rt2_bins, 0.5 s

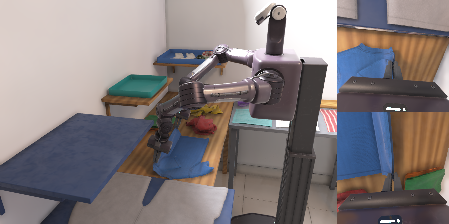R 559 -214 857, 27 0 -96, 96 -1 27, 5. L 562 180 855, 26 0 -97, 97 -1 26, 3. Base. Camera 138 1322 1624, 27 -88 -39, -96 -28 -3

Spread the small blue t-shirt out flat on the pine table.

0 154 128 102 128 114 128 240 155 128 102 128 113 128 255 128 128 128
